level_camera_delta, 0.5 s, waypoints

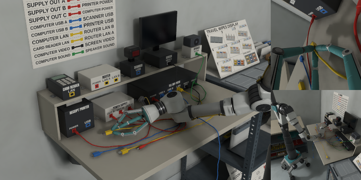R -94 741 1179, -89 31 -32, 30 95 10, 3, tips 0 -11 199, 7 1 200, -6 1 199. Base. Camera 1621, 0 42 91, 100 1 0

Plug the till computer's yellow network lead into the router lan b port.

R517472506500500500497t500503499i493496497m507498497 B500500500
